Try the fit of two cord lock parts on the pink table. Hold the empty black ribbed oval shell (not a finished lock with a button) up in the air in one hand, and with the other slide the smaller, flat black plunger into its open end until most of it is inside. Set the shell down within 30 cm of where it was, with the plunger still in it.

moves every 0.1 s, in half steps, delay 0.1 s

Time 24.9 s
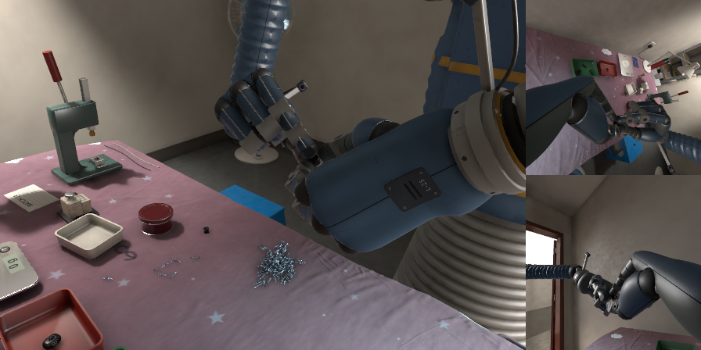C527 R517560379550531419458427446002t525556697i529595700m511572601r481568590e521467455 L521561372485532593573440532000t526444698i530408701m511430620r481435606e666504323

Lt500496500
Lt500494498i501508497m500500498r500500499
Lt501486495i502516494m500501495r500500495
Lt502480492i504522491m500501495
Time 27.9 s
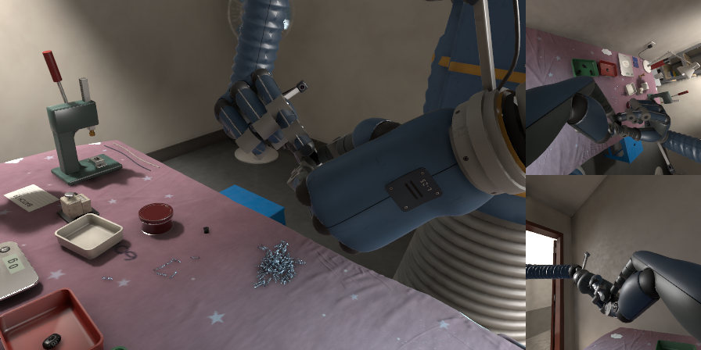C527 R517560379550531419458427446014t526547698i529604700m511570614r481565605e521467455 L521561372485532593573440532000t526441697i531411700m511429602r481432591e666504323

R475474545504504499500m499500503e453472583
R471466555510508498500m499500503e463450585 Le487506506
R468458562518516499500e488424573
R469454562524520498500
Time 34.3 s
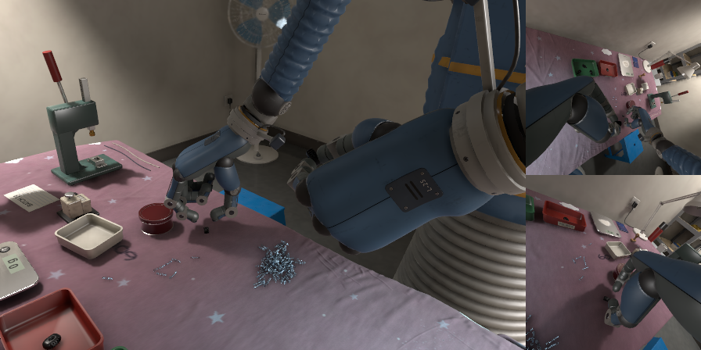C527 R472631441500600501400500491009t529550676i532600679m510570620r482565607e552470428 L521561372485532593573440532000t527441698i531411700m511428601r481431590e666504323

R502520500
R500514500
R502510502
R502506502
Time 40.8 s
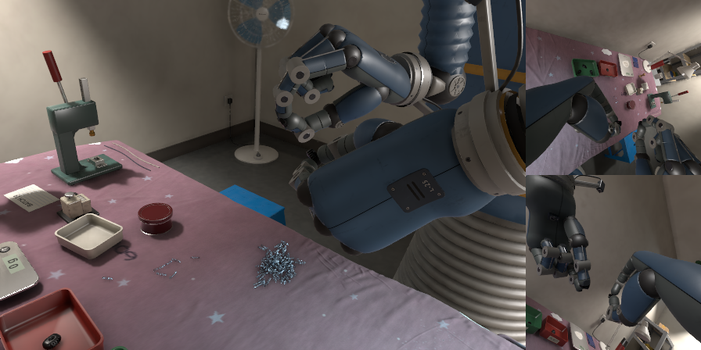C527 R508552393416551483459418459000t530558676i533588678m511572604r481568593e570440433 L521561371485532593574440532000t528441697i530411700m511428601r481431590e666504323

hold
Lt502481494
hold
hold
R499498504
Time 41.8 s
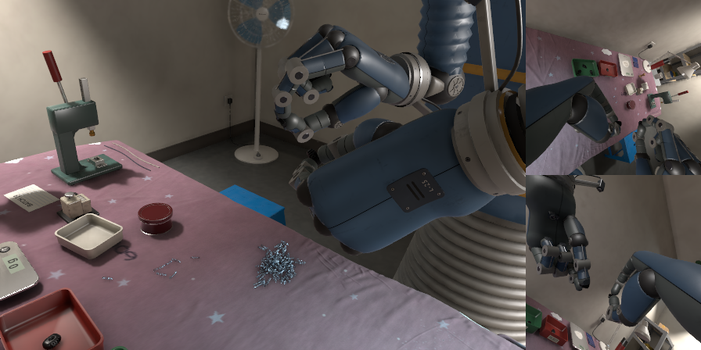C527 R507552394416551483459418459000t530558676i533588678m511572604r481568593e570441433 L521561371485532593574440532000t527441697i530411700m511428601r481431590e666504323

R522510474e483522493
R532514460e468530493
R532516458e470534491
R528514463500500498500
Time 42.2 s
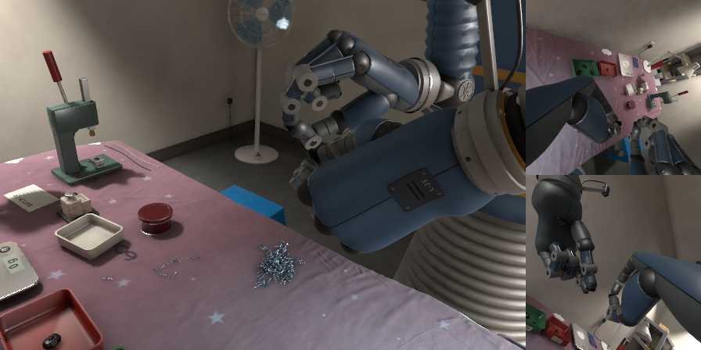C527 R512555388415551484459418459000t530558676i533588678m511572604r481568593e567444432 L521561371485532593574440532000t527441697i530411700m511428601r481431590e666504323

R523512468
R519508477
R512504486
hold
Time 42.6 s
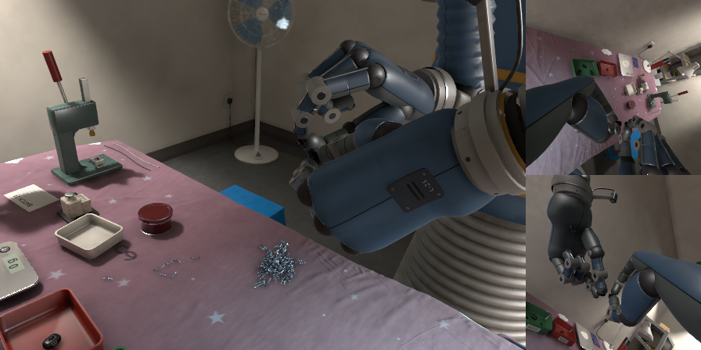C527 R515557383416551484458419459000t530558676i533588678m511572604r481568593e568446430 L521561371485532594574440532000t527441697i530411700m511428601r481431590e666504323

hold
hold
hold
hold
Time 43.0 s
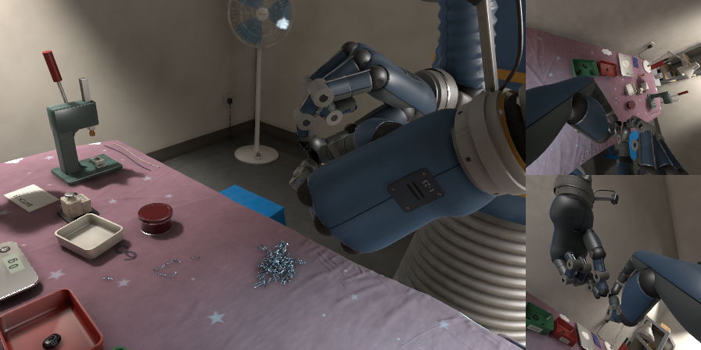C527 R515557383416551483458419459000t530558676i533588678m511572604r481568593e568446430 L521561371485532593574440532000t527441697i530411700m511428601r481431590e666504323

R506498499
R509500494
R509500494
R507500495
hold
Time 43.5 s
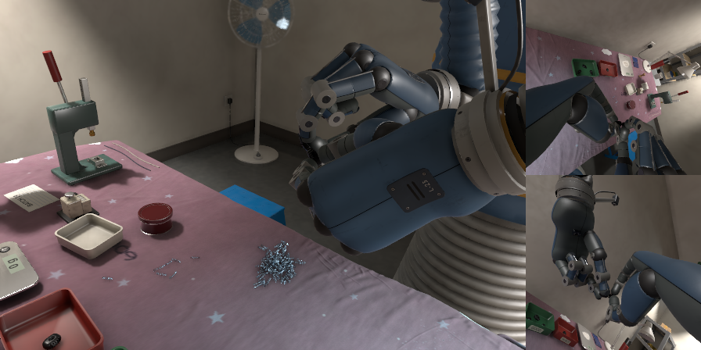C527 R516557382416551483458419459000t530558676i533588678m511572604r481568593e569447430 L521561371485532594574440532000t527441697i530411700m511428601r481431590e666504323

R502500500
R502500502
R502500500
hold
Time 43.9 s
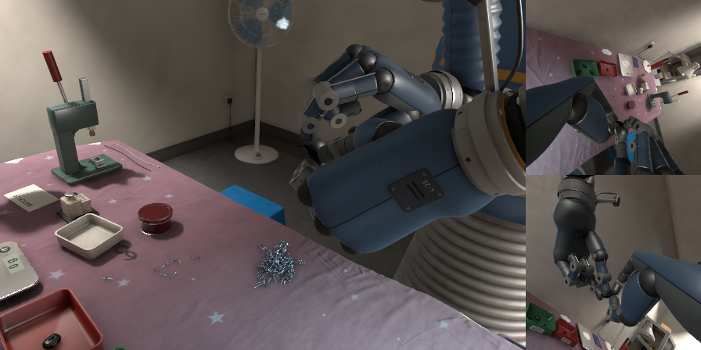C527 R516557381416551483458419459000t530558676i533588678m511572604r481568593e569447430 L521561371485532593574440532000t527441697i530411700m511428601r481431590e666504323

R502498500
R504498499
hold
hold
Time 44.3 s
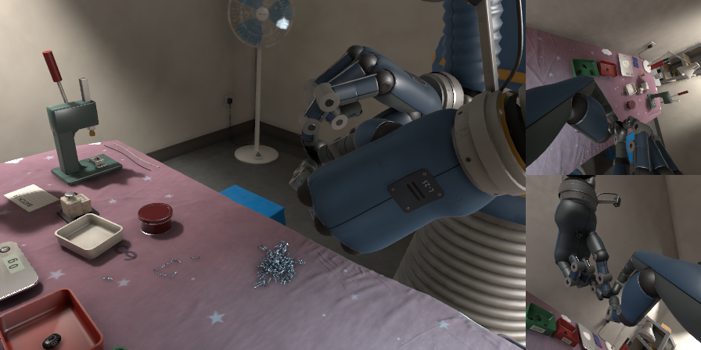C527 R517558381416551483458419459000t530558676i533588678m511572604r481568593e569447429 L521561371485532593574440532000t527441697i530411700m511428601r481431590e666504323

R504496501
hold
hold
R503496504
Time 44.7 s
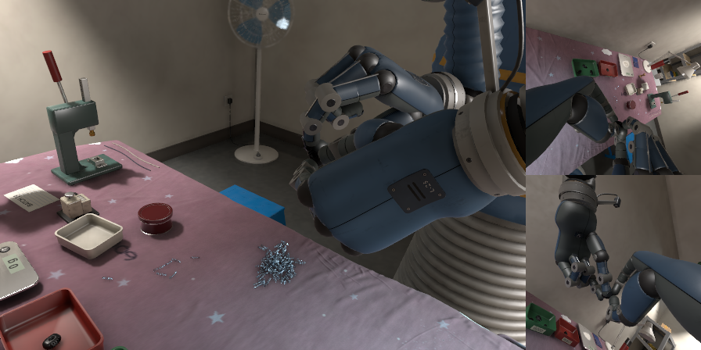C527 R517558381416551483458419459000t530558676i533588679m511572604r481568593e570447429 L521561371485532593574440532000t527441697i530411700m511428601r481431590e666504323

hold
R500498502
R498498500
R496500501
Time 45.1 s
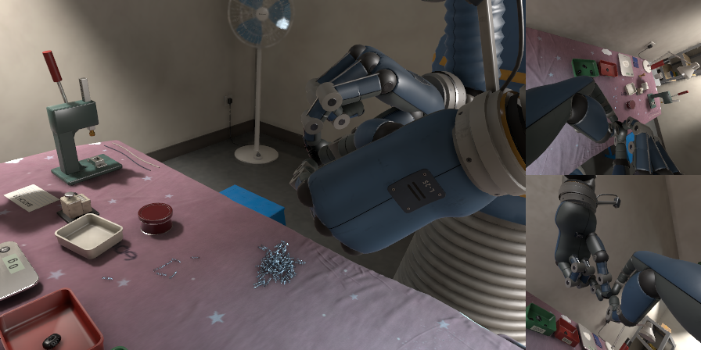C527 R517557381416552483458419459000t530558676i533588679m511572604r481568593e570447429 L521561371485532594574440532000t526441697i530411700m511428601r481431590e666504323

hold
R498500502
R498500502
R498500502
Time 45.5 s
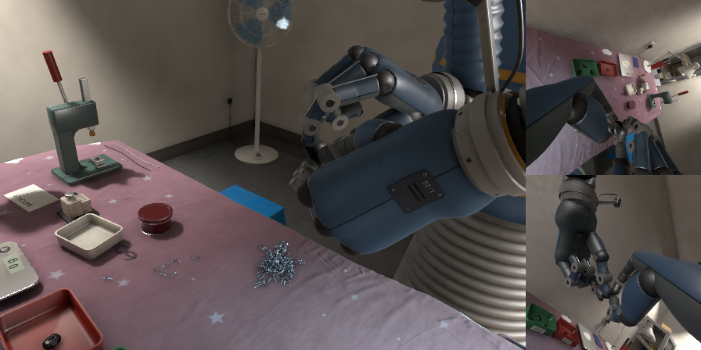C527 R517558381416552483458419459000t529558676i533588679m511572604r481568593e569447429 L521561371485532593574440532000t527441697i530411700m511428601r481431590e666504323

hold
hold
R503498504
hold
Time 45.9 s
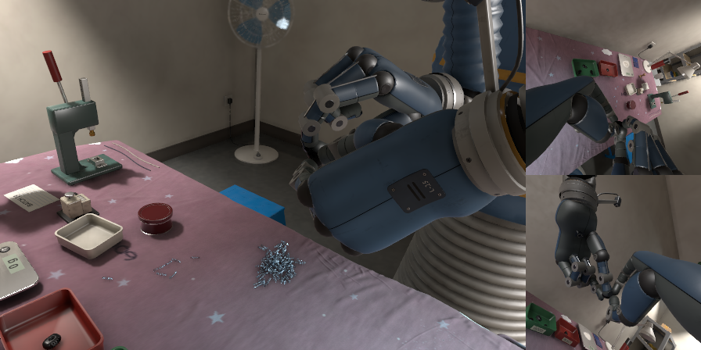C527 R516558381416552483458419459000t529558676i533588679m511572604r481568593e569448429 L521561371485532593573440532000t527441697i530411700m511428601r481431590e666504323

R503496504
R501494504
R499494506
R495494509
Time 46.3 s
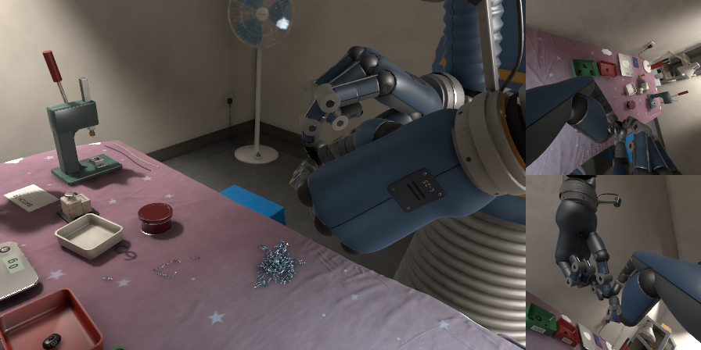C527 R517558381416552483458419459000t529558676i533588679m511572604r481568593e569448429 L521561371485532593574440532000t527441697i530411700m511428601r481431590e666504323

R496494511m500499501r500500501
R494494511t500502499i500498499m500499503r500499502
R494494511m500499504r500499503
R494494511m500500504r500499503
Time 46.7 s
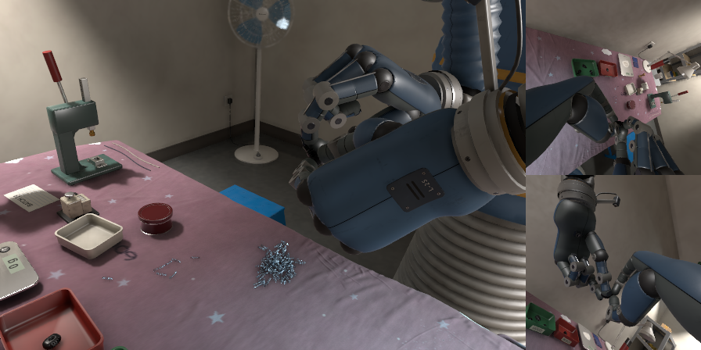C527 R516557382416552483458419459000t530558676i533588678m511571606r482567594e569447430 L521561371485532593574440532000t527441697i530411700m511428601r481431590e666504323

R496494511t501502500
R496494511m500500502r500500502
R496494511
hold
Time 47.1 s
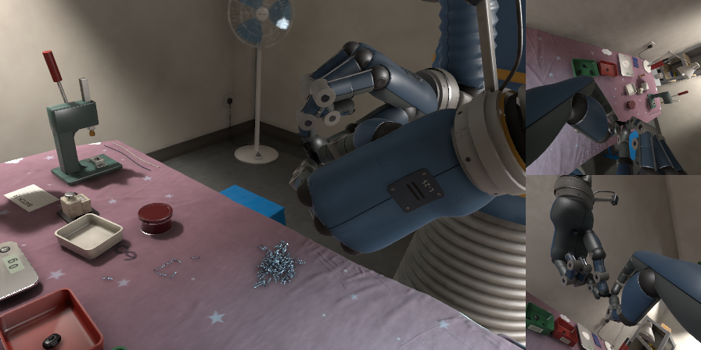C527 R515557383416552483458419459000t530560676i533587678m511570609r482567597e568446431 L521561371485532593574440532000t527441697i530411700m511428601r481431590e666504323

Rt499501500i500499500
hold
Ri500498500
Rt500502499r500500499
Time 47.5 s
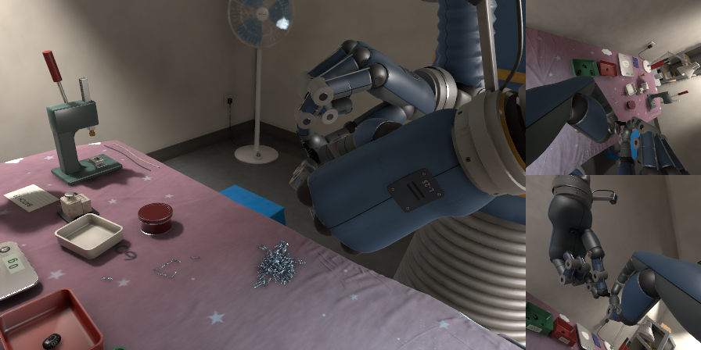C527 R515556384416552483458419459000t530561676i534586678m511570609r481567597e568446431 L521561371485532594574440532000t527441697i530411700m511428601r481431590e666504323

Ri500498499m500500499
Rt500502499i500498499m500501497r500500498
Rt500502499i500498499m500501496r500501497
Rr500501497
Rt500501500i500499500m500500499r500500499
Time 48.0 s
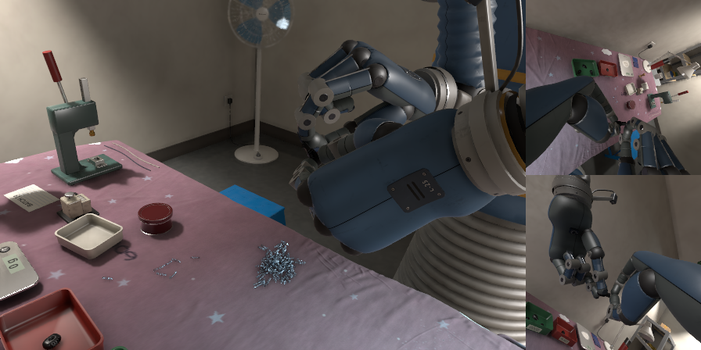C527 R515556384416552483458419459000t530562675i534584677m511571606r481567595e568446431 L521561371485532594574440532000t527441697i530411700m511428601r481431590e666504323

R499496504m500499502r500499502 Lt501481494
R495496509m500499503
R491498509r500499502
R487502506m500500502r500500502
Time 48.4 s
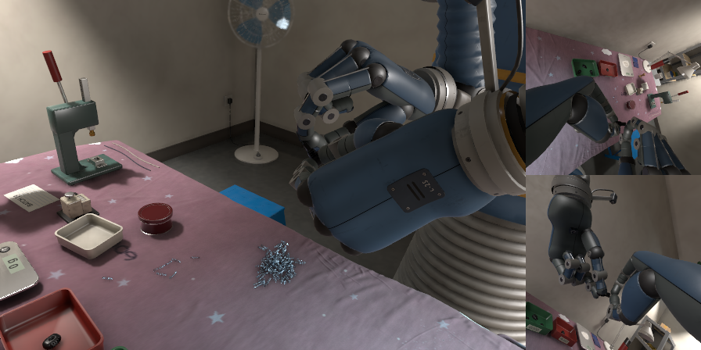C527 R514556384416551483458419459000t530562675i534585678m511570608r481567596e568446431 L521561371485532594574440532000t526442697i530411700m511428601r481431590e666504323

R488502504
Rr500500501
R498498502
hold
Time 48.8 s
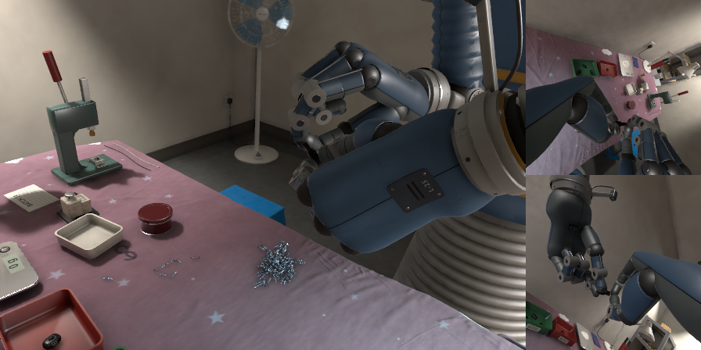C527 R513557384416552483458419459000t530562675i534585678m511570609r482566598e567446431 L521561371485532593574440532000t526442697i530411700m511428601r481431590e666504323

R500498502
R500502498
R499504494m500500501
R503506491
R505504491
R509502491t501503499i501497499
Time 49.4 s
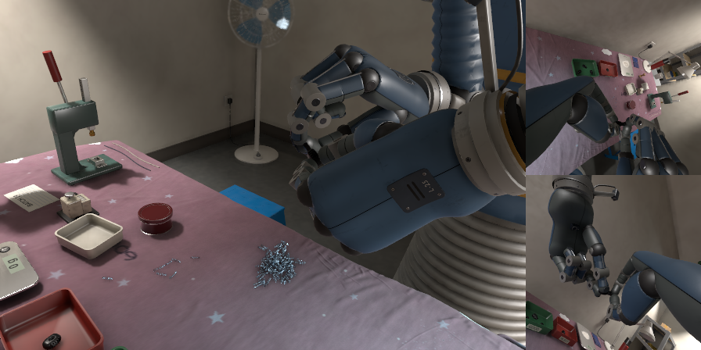C527 R513558383416552483458419459000t529562675i534585678m511570610r482566598e567447430 L521561371485532593573440532000t526441697i530411700m511428601r481431590e666504323

R509502491500498500500t501505498i501495498m500501498r500500498
R510502488t501506498i501494497m500500496r500501496
R510504488t502507497i501493496m500500495r500501496
R510504488m500500495r500501496
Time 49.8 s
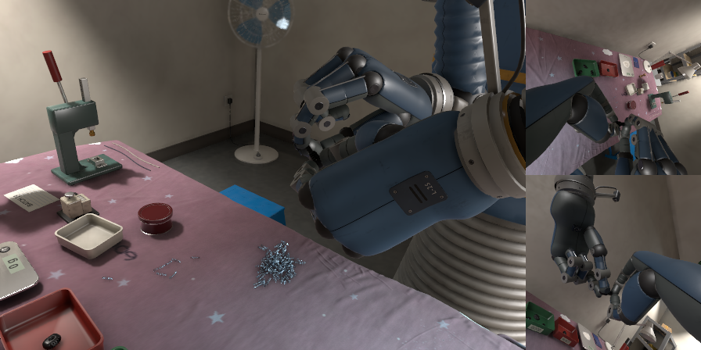C527 R514559381416551483459419459000t529563675i534584678m511570606r481567594e568448429 L521561371485532593573440533000t525441697i530411700m511428601r481431590e666504323

R511504490i501493497m500501496r500501497
R509502491r500501497 Lt505481494
R505500495m500501498
Rr500501499
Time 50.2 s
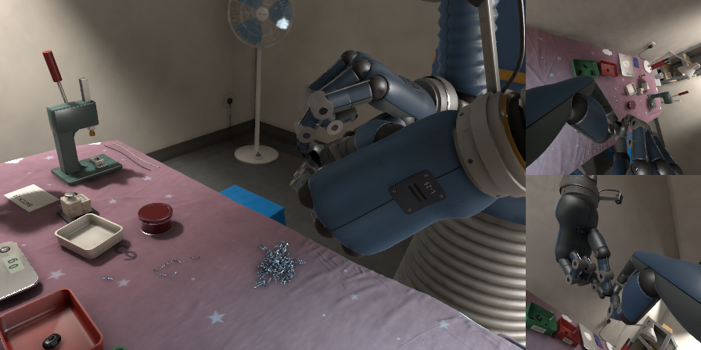C527 R515559380416551483459419459000t529563675i534583678m511572602r481568590e569449429 L521561371485532593573440533000t525441697i530411700m511428601r481431590e666504323

hold
hold
R502498502
R498494511
R491490520
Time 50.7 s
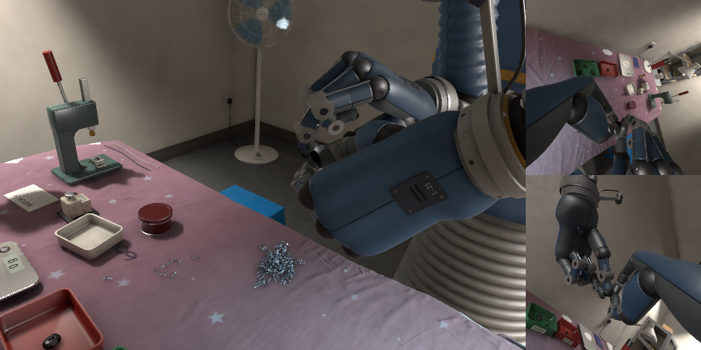C527 R515559380416552483459419459000t529563675i534583678m511572601r481569590e569449429 L521561371485532593573440532000t526441697i530411700m511428601r481431590e666504323

R486488527
R482486529t501506498
R484486529t501505499i501495498
R487488522t501506498
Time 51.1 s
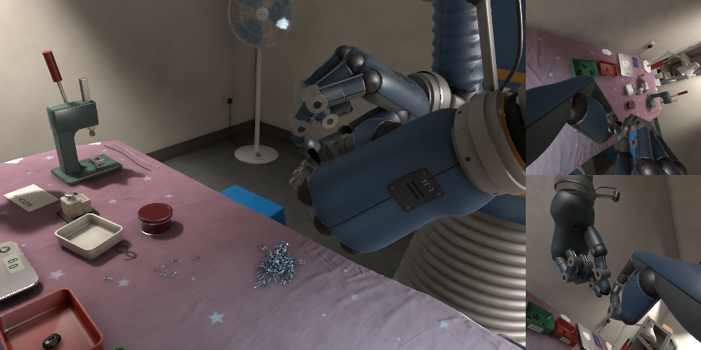C527 R513558383416552482459419459000t529563675i534583678m511572601r481569590e568447430 L521561372485532593574440532000t527442698i530412700m511428601r481431590e666504323

R490490516t501507497i501494497
R494494511i501493496
hold
Rt502507497
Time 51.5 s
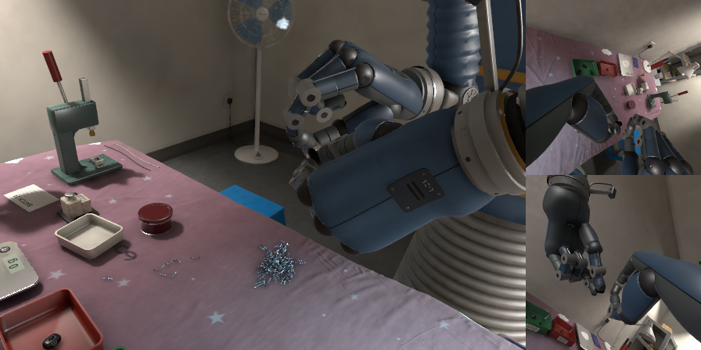C527 R511557386416552482459419459000t529563675i534583678m511572601r481569590e566445432 L521561371485532593574440532000t527442698i530412700m511428601r481431590e666504323

Ri501494497m500501499r500500499
Rt501501499i501499499m500501496r500502497
Rt501500500i500501500m500500501r500500501
Rt500499500m500498505r500498505
Rm500498508r500497507
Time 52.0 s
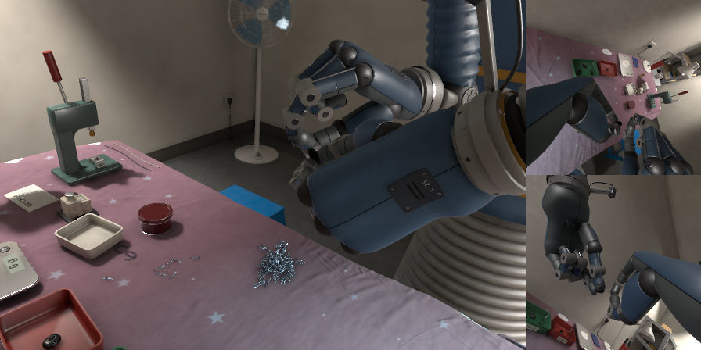C527 R511557386416552483459419459000t529563675i534585678m511572600r481569589e566446432 L521561371485532594574440532000t527442698i530412700m511428601r481431590e666504323

R501496504m500499506r500498505
R489488522500500498500m500500504r500499503
R473478545501502494500t501503499i501497499m499500503r500499502
R451466573502502488500t501506497i501494497m499500500r499500500
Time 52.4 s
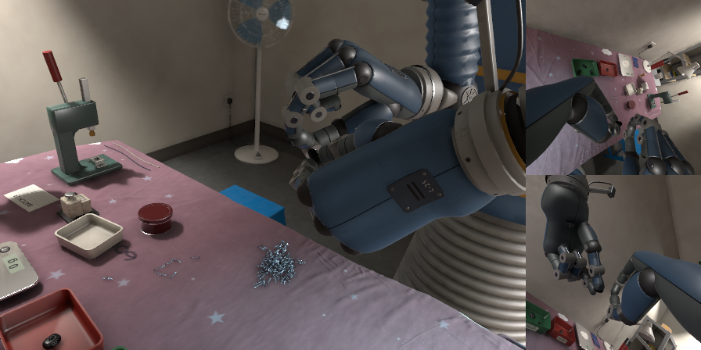C527 R509556388416552483458419459000t529562675i534585678m511571608r482566596e565444433 L521561371485532594574440532000t527442698i530412700m511428601r481431590e666504323

R436460591503502481500t501507497i501494497m500501496r500501496
R446466580501502484500t500502499i500499499m500500495 Le491522506
R466480550t501500500i500501500m500501496r500501497 Le491534506
Rm500500501r500500501 Le493550507
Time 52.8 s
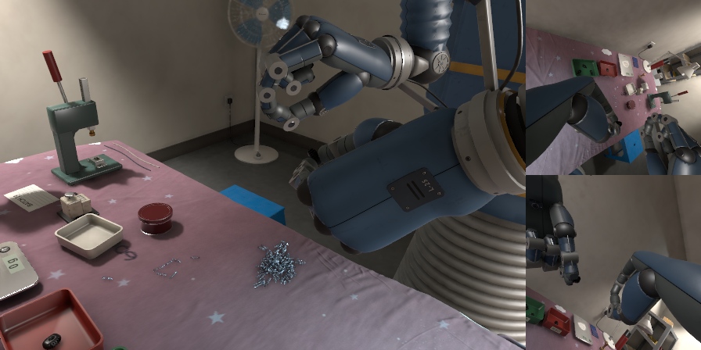C527 R501551401422560483451424458000t529563675i534585678m511571604r481568592e558432445 L521561372485532593574441532000t527442698i530412700m511428601r481431590e666505323

Rm500500504r500499503 Le495560509
Rm500499505r500499504 Le491558509
R492496513502502498500 L499500506498502502500e488554512
R463496545502502488500r500500502 L489510520490508504500e471536519
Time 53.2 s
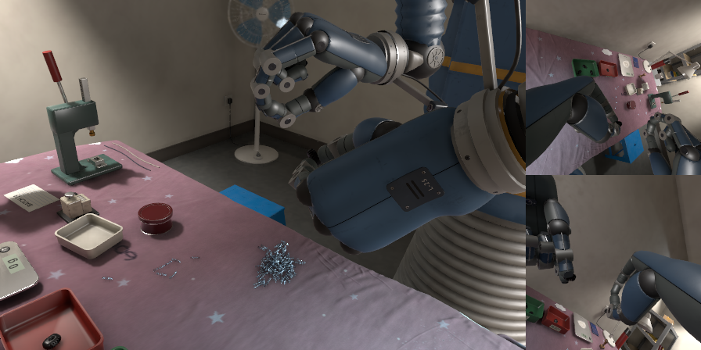C527 R500551401421560484450424458000t529562675i534585678m511571608r481567596e558432446 L521561371485533593573440533000t527442698i530412700m511428601r481431590e667511324

R429494574503504479500m500500501 L477518534481514507500
R404500595501504471500m500500501 L464528550471520511500
R397506602503504469500i500499500e415448635 L455536560466524514500
R397508602503504469500t500501500 L453540562464526516500e424514545
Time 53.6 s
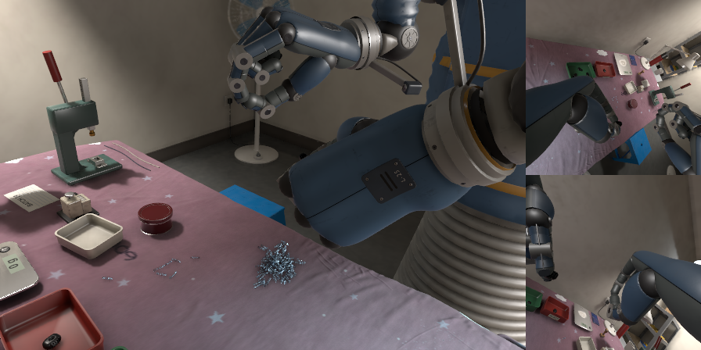C527 R487552414430570487440432458000t529562675i534585678m511570609r481567597e548423462 L517566377492544589580449532000t527442698i530412700m511428601r481431590e659514328

R399508600503504469500 L453540562462526516500
R399506600503504469500 L455540562462526516500
R403504603505504469500 L457540562462524516500
R408502608505504467500 L457540562462524516500
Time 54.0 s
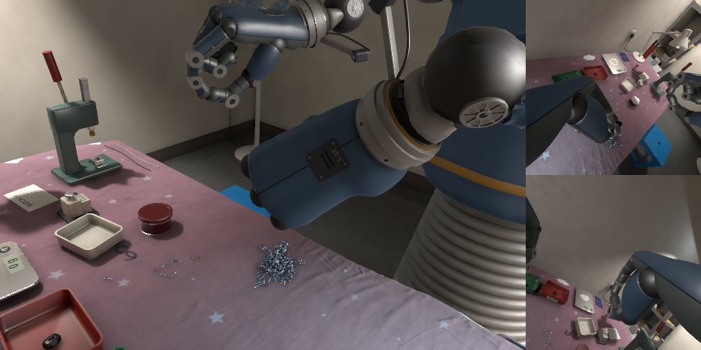C527 R473555428442581489429443458000t529562675i534585678m511570609r481567597e539418481 L510573386500559580587461529000t527442698i530412700m511428601r481431590e651515333

R415500613505506467500i500498500 L460540563460524517500
R422496618504506465500i500498499 L458540564460526517500
R429494623504506465500i500498499e500480636 L458540564460526517500
R436490628504506465500e508484622 L458542564462526516500
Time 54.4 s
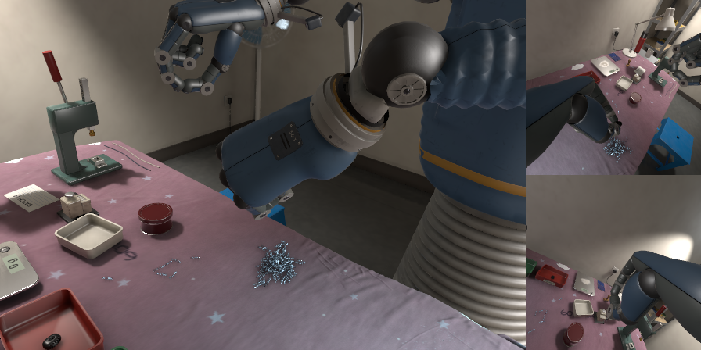C527 R460557447459591493419460458000t529562675i534585678m511570609r481567597e536412507 L503582395506576565594474522000t527442698i530412700m511428601r481431590e640513340

R442490629504506465500e512488601 L460542565462524516500
R444488629506506465500e514492575 L462542565462524516500
R446490626506506465500 L460542565460524519500
R449490620507506468500 L460542563460526519500
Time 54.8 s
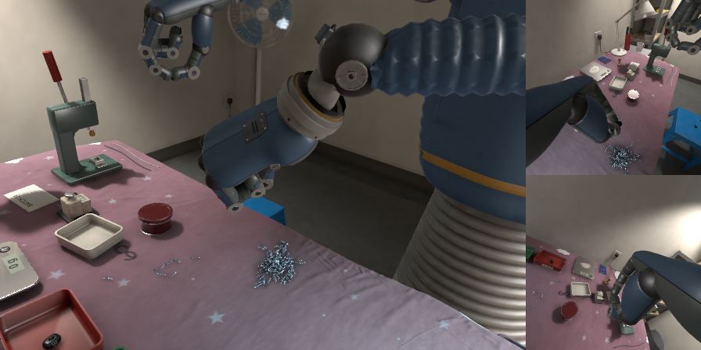C527 R451557468480598496411480459000t529562675i534584678m511570609r481567597e539408528 L496590405508588547598485511000t527442698i530412700m511428601r481431590e630512349

R455492607506506473500 L460544563460526519500
R463492585505506479500 L462544565462526516500
R474494563506506485500 L462546567462526516500
R486494539505504491500 L462548567462526518500
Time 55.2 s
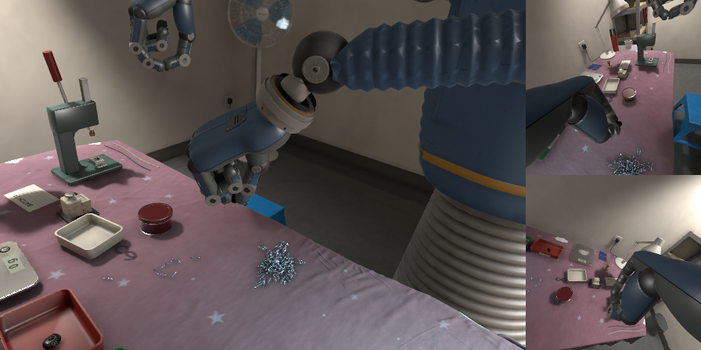C527 R443556486498600498408498461000t529562675i534584678m511570609r481567597e540409535 L488599415505597523600496496000t527442698i530412700m511428601r481431590e619511363

R495494521 L462552565464524518500
L465562560468522515500
L470568553476516512500
R502496500 L476574542483510509500
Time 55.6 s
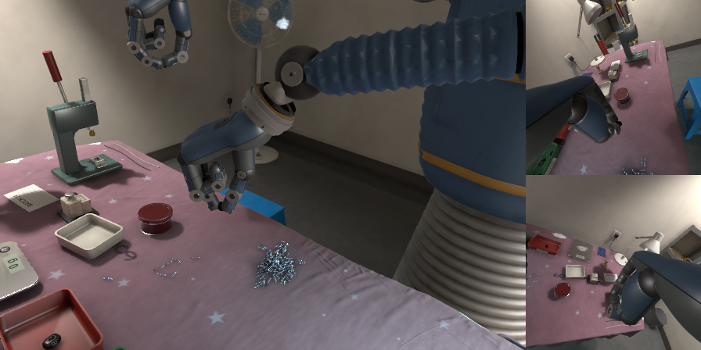C527 R442556489500600499408500462000t529562675i534584678m511570609r481567597e540408534 L481608423500600506599501484000t527442698i530412700m511428601r481431590e613512373

L481574533491504508500
L486572525
L489562522e496584561
L496548513e502596552
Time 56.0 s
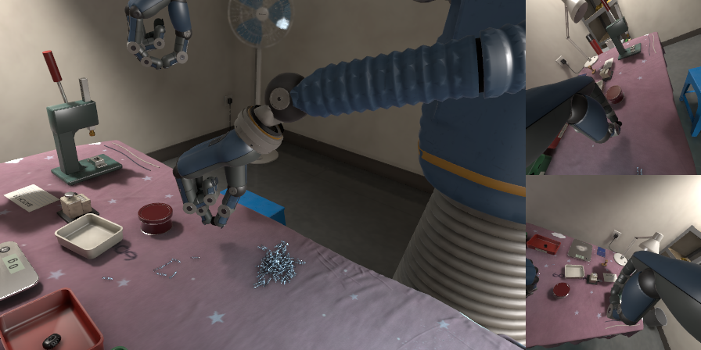C527 R442556489500600500408500462000t529562675i534584678m511570609r481567597e540408533 L477621429498600501598502480000t527442698i530412700m511428601r481431590e609520384

L501536506e513596542
L504528499e514586538
L508522497e514574534
L508516499e512562535
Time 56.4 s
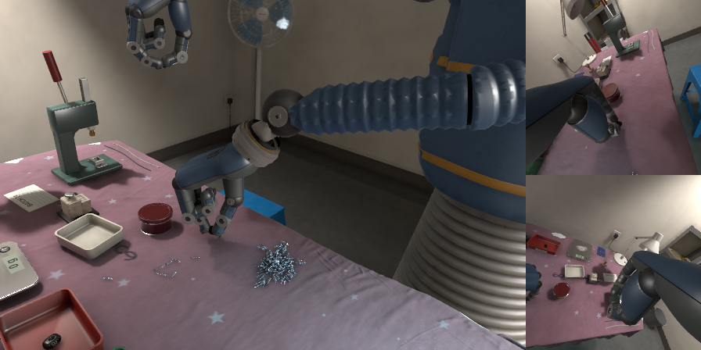C527 R442556489500600500408500462000t529562675i534584678m511570609r481567597e540408533 L476628430497600501598503480000t527442698i530412700m511428601r481431590e612536390

L508510497e509548531
hold
L506500499
hold
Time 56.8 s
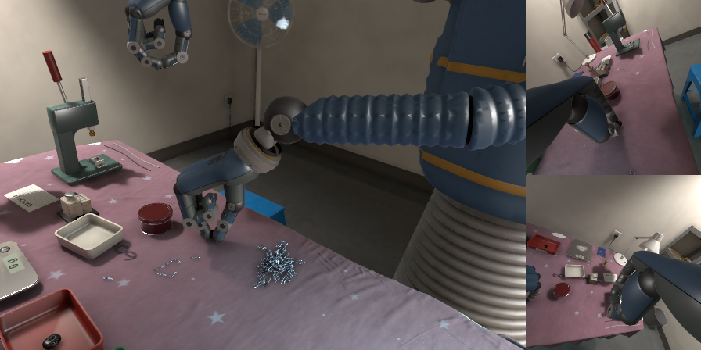C527 R442556489500600500408500462000t529562675i534584678m511570609r481567597e540408533 L477629430497600501598503481000t527442698i530412700m511428601r481431590e614543392

hold
hold
hold
R506494499
L506498501
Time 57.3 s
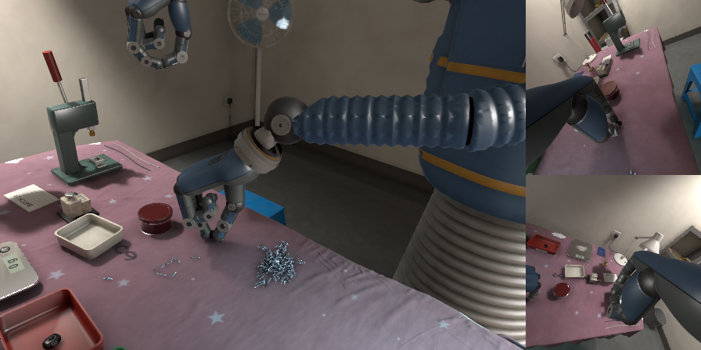C527 R442556489500600500408500462000t529562675i534584678m511570609r481567597e540408533 L477629430497600501598503481000t527442698i530412700m511428601r481431590e614543392

hold
hold
hold
Lt502488497i502513496
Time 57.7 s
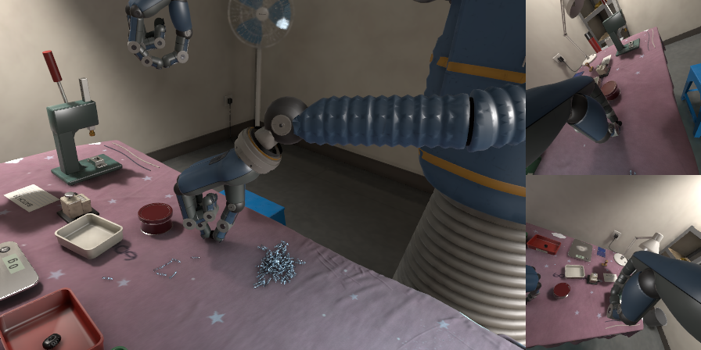C527 R442556489500600500408500462000t529562675i534584678m511570609r481567597e541408533 L477629430497600501598503481000t527442698i530412700m511428601r481431590e614543392

Lt500498499i500502499
Lt500501500i500499500
Lt500502500i500498500
Lt501503500i500497500
